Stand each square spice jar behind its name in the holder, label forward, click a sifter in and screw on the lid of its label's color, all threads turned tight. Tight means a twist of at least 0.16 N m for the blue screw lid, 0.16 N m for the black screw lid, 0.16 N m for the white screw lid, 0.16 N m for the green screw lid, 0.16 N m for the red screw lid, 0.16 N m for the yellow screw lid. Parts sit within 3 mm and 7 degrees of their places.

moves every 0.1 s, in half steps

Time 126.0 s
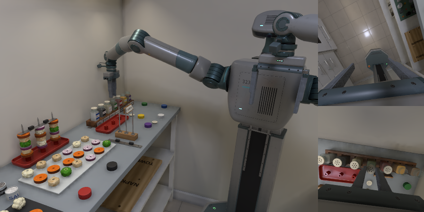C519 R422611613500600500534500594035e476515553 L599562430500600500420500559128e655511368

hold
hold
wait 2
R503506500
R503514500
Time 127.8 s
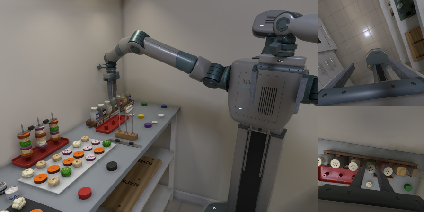C519 R422613614500600500534500594043e475516554 L599562430500600500420500560128e655511368

hold
hold
hold
R503496500500500500477
hold
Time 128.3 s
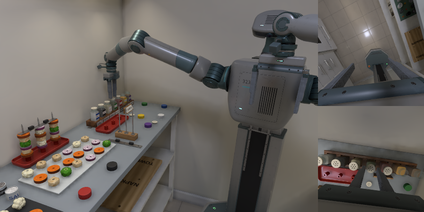C519 R422612614500600500534500594043e476516554 L599562430500600500420500559128e655511368

hold
hold
R503502500
R503512500
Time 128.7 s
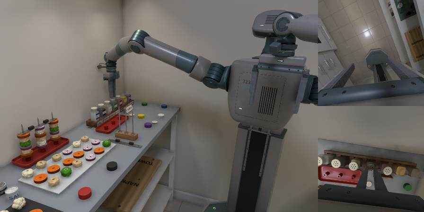C519 R422612614500600500534500594020e475516554 L599562430500600500420500560128e655511368

R503520500
R504524499
R504524499
R504530499
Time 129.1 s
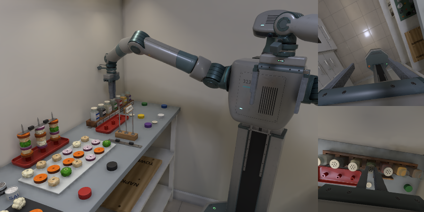C519 R422614614499600501534499594020e475517554 L600562430500600500420500560128e655511368

R503534500
hold
hold
hold
R512500499
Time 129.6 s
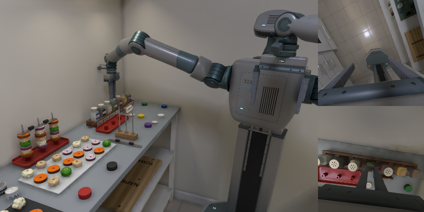C519 R422614614499600501534499594020e475518554 L600562430500600500420500560128e654511368

R522474496497500500506e510468487
R548474487e517450472
R576484478500500500523e520440463
R604512469500500500500e520442457
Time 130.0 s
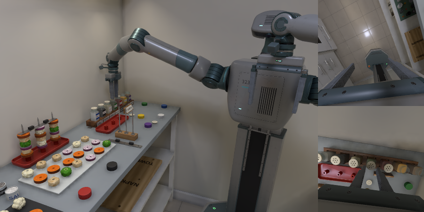C519 R427613613500600500534500594049e477512551 L599562431501600500420501559128e654511368

R620542463e517452462
R622568463e514466475
R616580465e510476490
R601584472e505490504
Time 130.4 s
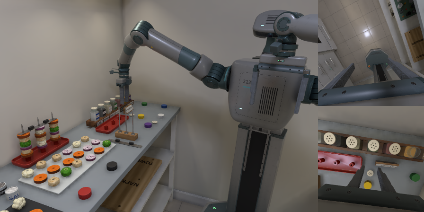C519 R445621607499600500534500594049e480505547 L600562430500600500420500559128e655511368

R580578477e501502512
R554566485e496512515
R532552493e494518515
R515532496e493514510
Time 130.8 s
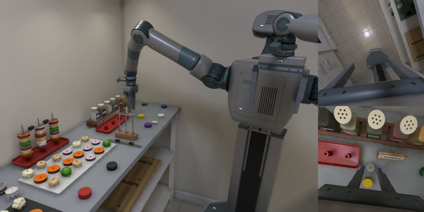C519 R455633604500600500534500594049e480505549 L600562430500600500420500559128e655511368

R507516500
R504504499500502500500
hold
hold
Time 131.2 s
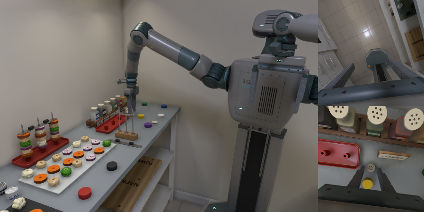C519 R456635604500600500535500594049e479506550 L599562430500600500420500559128e655511368

hold
R503508500
R500520500
R502526499
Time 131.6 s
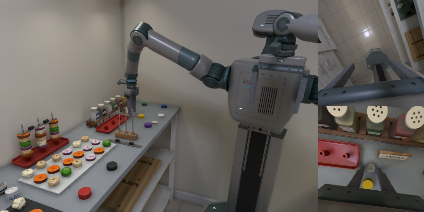C519 R456637604500600500535500594049e479507551 L599562430500600500420500559128e655511368

R501524502
R503516500
hold
hold
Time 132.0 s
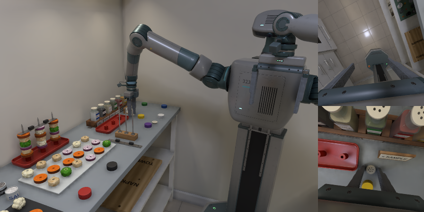C519 R456640604500600500535500594049e478509552 L599562430500600500420500560128e655511368

R503498500500500500483
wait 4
R503498500500500500496
hold
hold
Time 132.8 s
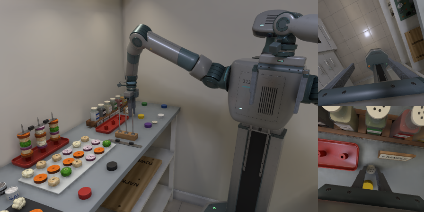C519 R456640604500600500535500594035e478509552 L599562430500600500420500559128e655511368

R503476500
R500452503
R493418518e514466479
R483394538
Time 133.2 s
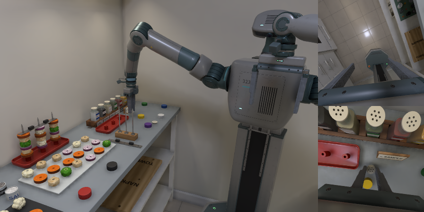C519 R455632605500600500535500594035e479506550 L599562430500600500420500560128e655511368

R470386567
R458392591
R448408611e500520553
R442422623e499534576
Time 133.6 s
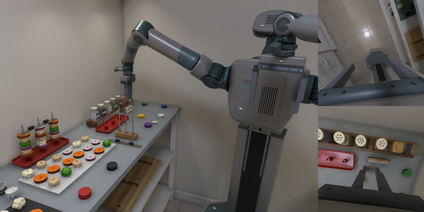C519 R449617617500600500535500594035e480505552 L600562430500600500420500560128e654511368

R439434628e498548594
R440444630e500562603
R443464620e502572606
R451486604
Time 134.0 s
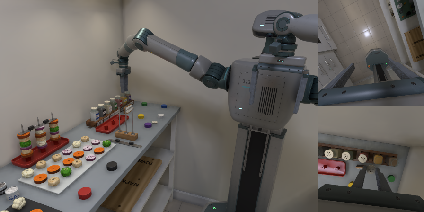C519 R439608637501600500535500594035e480513568 L599562430500600500420500559128e655511368

R465510574
R479524546
R491520522
R497510510
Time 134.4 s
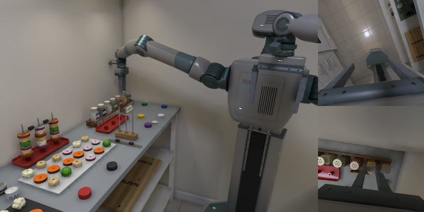C519 R434611646501600500535500594035e480522578 L599562430500600500420500559128e655511368

hold
hold
hold
hold
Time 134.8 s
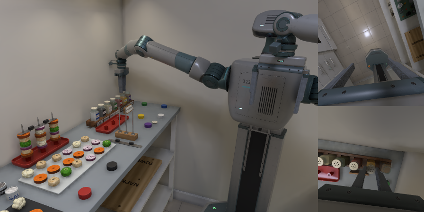C519 R434611647500600500535500594035e480523579 L599562430500600500420500559128e655511368

R504502499
R508504497
R508510497
R506514498
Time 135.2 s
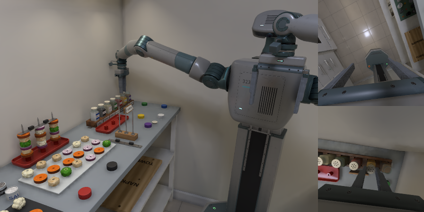C519 R434612646500600500535500594035e480523578 L599562430500600500420500560128e655511368

R504516499
R503514500
R503510500
R503504500500500500510
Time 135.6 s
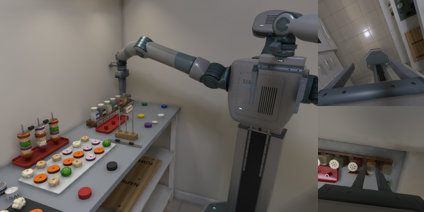C519 R434615646500600500535500594036e480524578 L599562430500600500420500559128e655511368

R503500500500500500508
hold
hold
R503496500
R503486500
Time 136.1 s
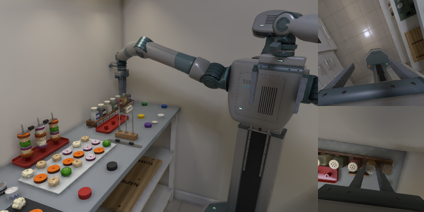C519 R434615646501600500535500594043e480525578 L599562430500600500420500559128e655511368

R503478500
R503478500
hold
R503492500
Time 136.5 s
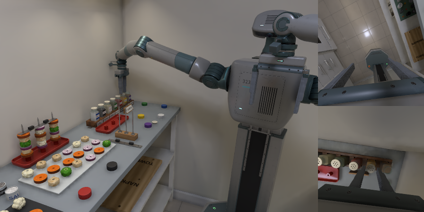C519 R434612646500600500535500594043e480524578 L599562430500600500420500559128e655511368

hold
R503496500501500502477
hold
hold
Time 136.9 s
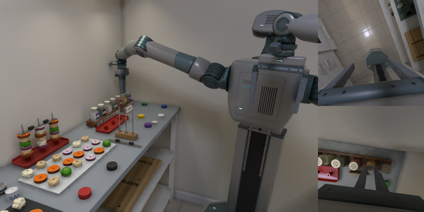C519 R434612646500600500535500594020e480523578 L599562430500600500420500559128e655511368

hold
R503500500
R503506500
R503514500
